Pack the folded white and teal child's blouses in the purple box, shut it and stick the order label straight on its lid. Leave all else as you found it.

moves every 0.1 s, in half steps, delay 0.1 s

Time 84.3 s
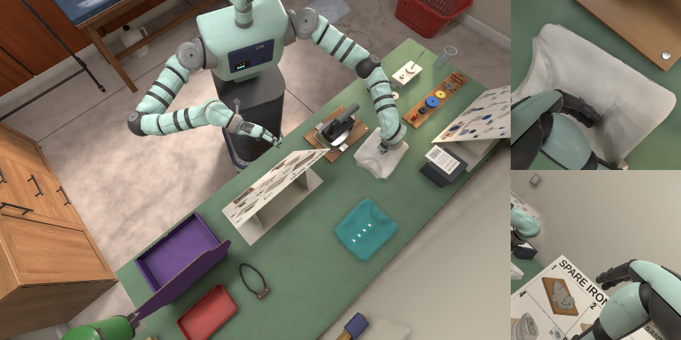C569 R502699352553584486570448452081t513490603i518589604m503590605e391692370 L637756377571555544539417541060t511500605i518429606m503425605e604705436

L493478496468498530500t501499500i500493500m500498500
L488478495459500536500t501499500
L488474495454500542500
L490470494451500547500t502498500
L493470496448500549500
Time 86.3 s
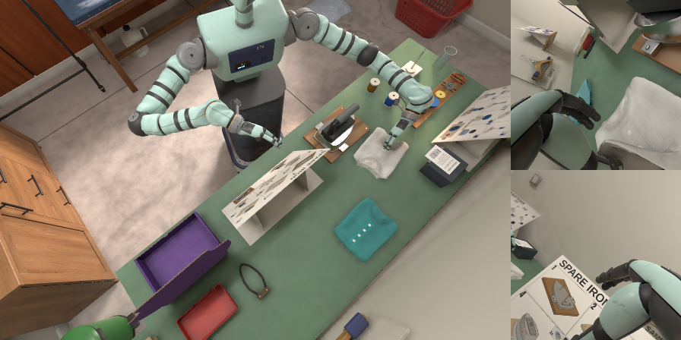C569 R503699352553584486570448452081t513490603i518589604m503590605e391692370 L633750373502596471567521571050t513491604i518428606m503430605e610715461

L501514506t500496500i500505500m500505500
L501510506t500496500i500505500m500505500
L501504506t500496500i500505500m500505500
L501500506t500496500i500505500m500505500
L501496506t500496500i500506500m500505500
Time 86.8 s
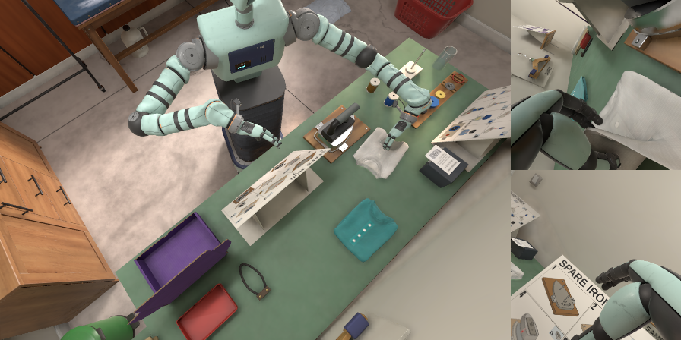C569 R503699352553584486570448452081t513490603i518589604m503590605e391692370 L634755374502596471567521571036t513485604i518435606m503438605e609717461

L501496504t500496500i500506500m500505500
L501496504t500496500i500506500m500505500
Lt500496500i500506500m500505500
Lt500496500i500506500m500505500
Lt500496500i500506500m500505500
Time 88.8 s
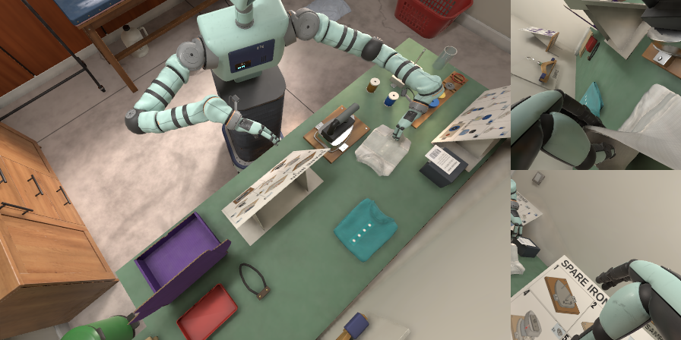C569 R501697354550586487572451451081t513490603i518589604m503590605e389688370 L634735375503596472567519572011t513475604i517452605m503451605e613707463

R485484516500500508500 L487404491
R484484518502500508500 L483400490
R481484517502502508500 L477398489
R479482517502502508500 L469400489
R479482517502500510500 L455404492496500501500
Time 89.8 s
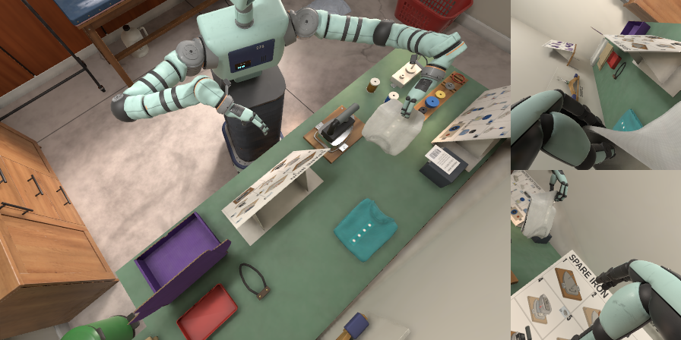C569 R491690362535593489578464449081t513490603i518589604m503590605e384674374 L616685369502595468566523572011t513475604i517452605m503451605e615685458

R476486510502502510500 L428416499491500504500
R473488508502502510500 L421422506493502504500
R474486510502500510500 L414436519494504501500
R474486510502500510500 L408452528496508501500
R476486512502502510500 L404468537500512498500
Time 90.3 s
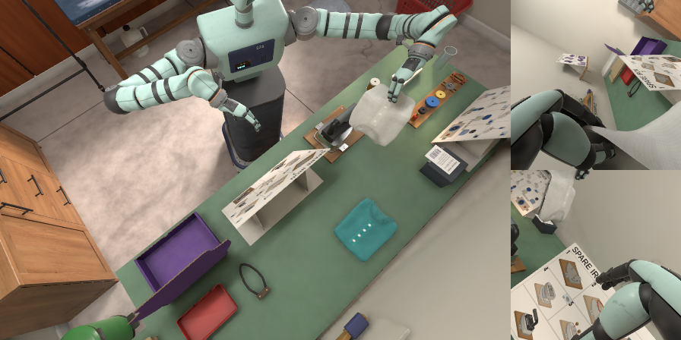C569 R484687364526596490581473447081t513490603i518589604m503590605e381668378 L595664370499592461566530569011t513475604i517452605m503451605e614676457

R476486512502502510500 L404484546501514496500
R476486512504502509500 L403494550501516496500t502469486m501510495
R477486514504502509500 L403498552503518495500
R479486515502502510500 L403498552503518495500
R479486515502502510500 L403498550503518497500
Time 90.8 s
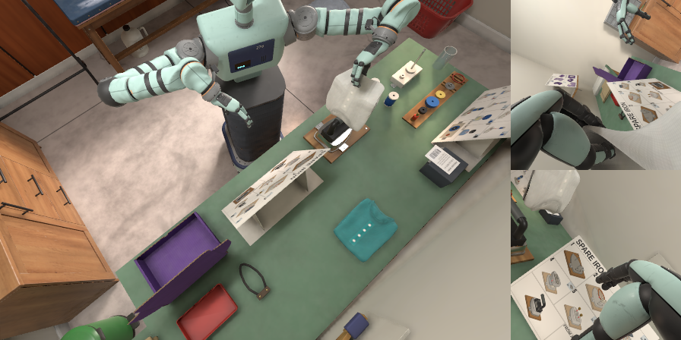C569 R477684367517598493582482445081t513490603i518589604m503590605e378663382 L569660381498592462575526561011t512475604i517452605m503451605e614672459

R481486515504502507500 L403498550503516497500
R482488512504502507500 L403498550503516495500
R482488512502502508500 L401498540503516497500
R484490512501502506500 L397500525504512499500
R488490509501502504500 L397502498505506503500
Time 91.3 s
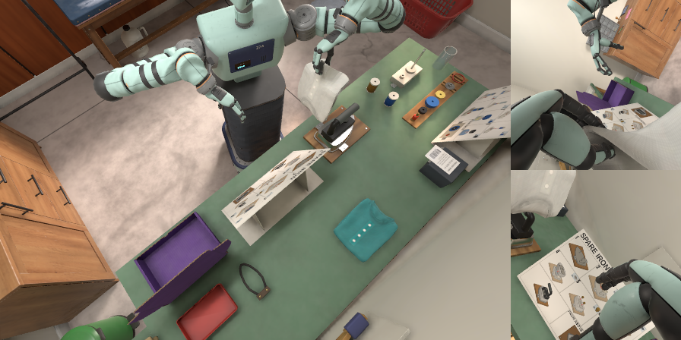C569 R472681371509599495582490443081t513490603i518589604m503590605e377660385 L542660394498594465584521550011t512475604i517452605m503451605e612666453

R488492509501502504500 L399502473504502507500
R490494509503502503500 L407502454503496512500
R491492506501500504500 L420502449503494512500
R496492507501500504500 L439502459502494510500
R498494507 L461500472
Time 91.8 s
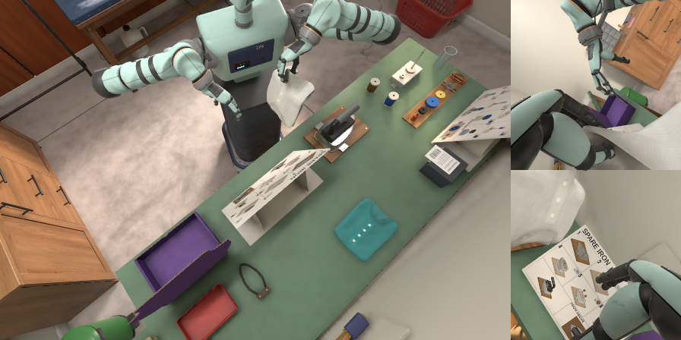C569 R469680373505600496581493442081t513490603i518589604m503590605e376658387 L516661386492595469583523551011t512475604i517452605m503451605e600660432

R499496506 L480498486499498504500
hold
hold
hold
hold
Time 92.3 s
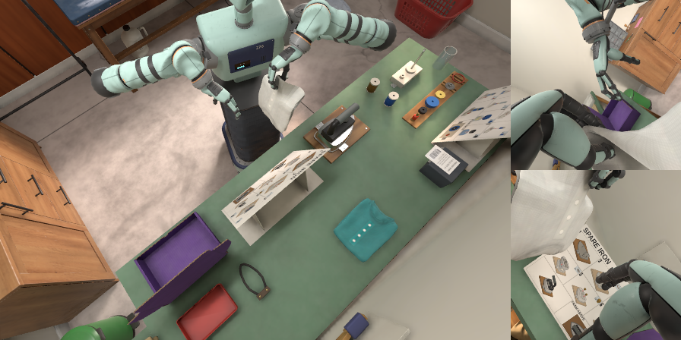C569 R469680373505600497581494442081t513490603i518589604m503590605e376658387 L511662382490595469581526553011t512475604i517452605m503451605e596660427

hold
L502498501
L503498503
hold
hold
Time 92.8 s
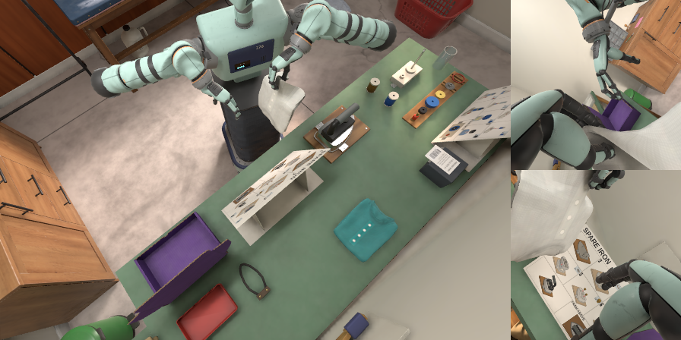C569 R469680373505600497581494442081t513490603i518589604m503590605e376658387 L511662382490595469581526553011t512475604i517452605m503451605e596660427

hold
R500498502 B500499500
B501495502
B502489503
B502482505
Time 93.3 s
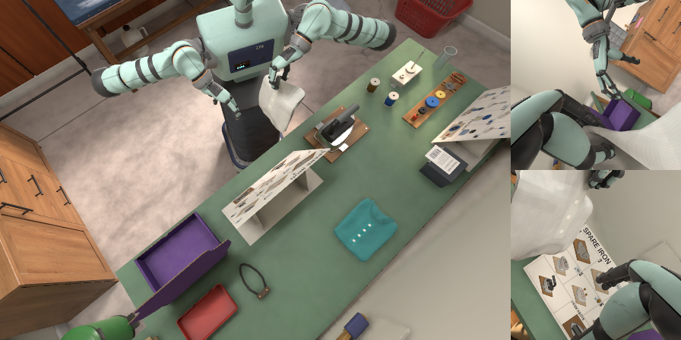C569 R469680373504600497581494442081t513490603i518589604m503590605e376658386 L511662382490595469581526553011t512475604i517452605m503451605e596660427

B503476507
B504471509
B505466510
B505460511
L498498500 B506455513
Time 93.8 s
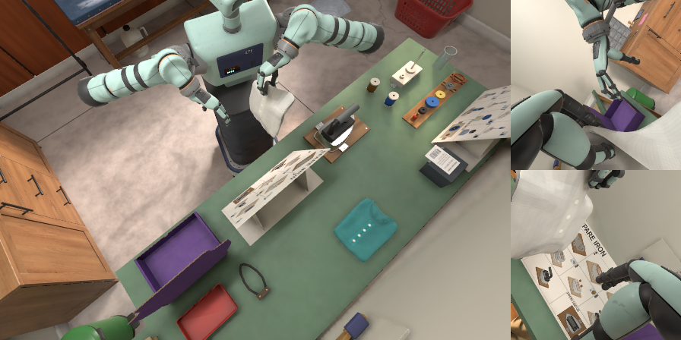C569 R459680366505600497583494444081t513490603i518589604m503590605e366658376 L501662376491595469579526555011t512475604i517452605m503451605e585660423

B507451514
B508447515
B508442517
B508439518
B509436518
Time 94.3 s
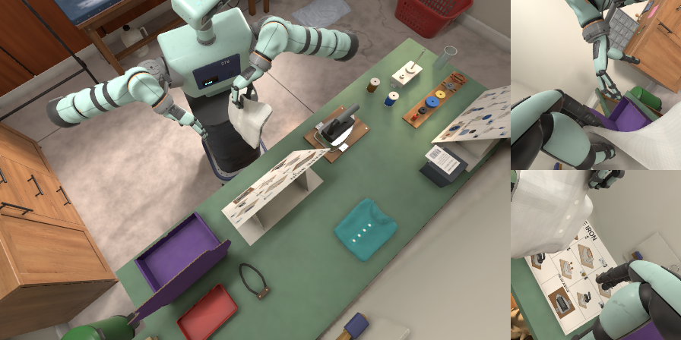C569 R440680352505600497586495449081t513490603i518589604m503590605e346658357 L481662364492595468576526560011t512475604i517452605m503451605e562660416

Li499518492m501511495 B510433519
B510432520
B510430520
Li496515493m500512494 B511429521
B511428521
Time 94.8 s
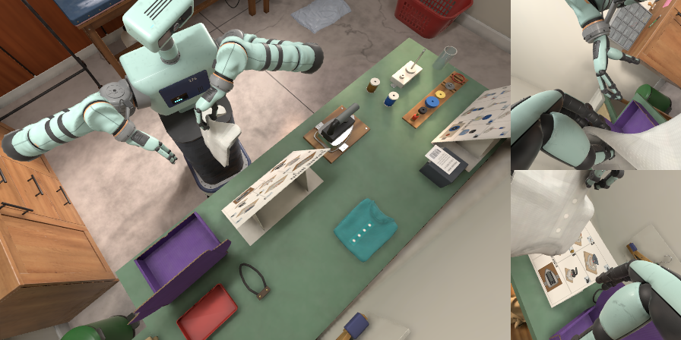C569 R416680331505600497590494456081t513490603i518589604m503590605e323658329 L456662346495595468571526565011t511476604i522454605m504451605e533660404

Lt505468485 B510428521
B510429521
B510430520
Lt506468485 B510431520
B510433519
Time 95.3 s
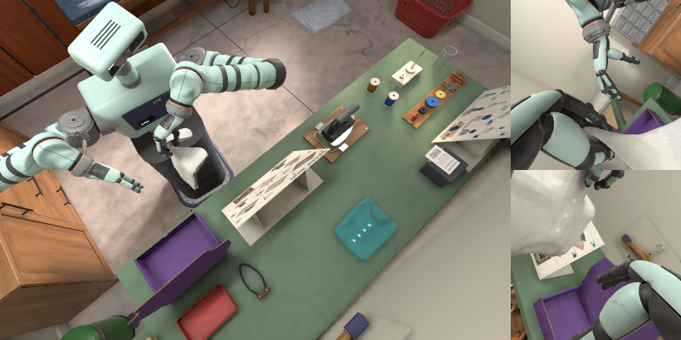C569 R392680307505600498593494463081t513490603i518589604m503590605e300658298 L431662326498595468566526571011t511476604i523454605m504450605e504660390

B510436518
B509439518
R503496505 Lt507468485i494515492 B508442517
B507446516
B507449515
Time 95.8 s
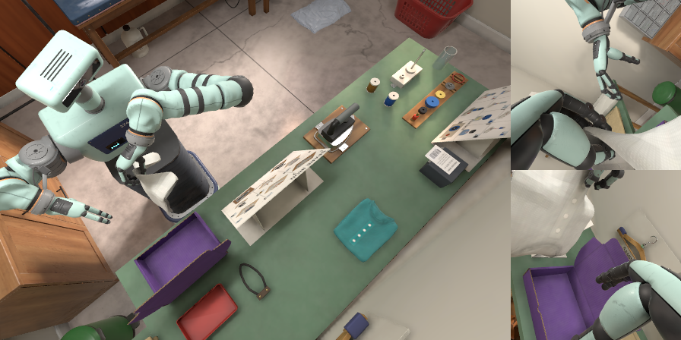C569 R373680284505600498595494470081t513490603i518589604m503590605e282658269 L411662305500595468561526575011t512476604i521454605m504451605e479660375

B507454513
Lt501469485i502519491m501508495 B506459512
B505465510
Lt497471486i502521491m500507497 B504470508
B503476507
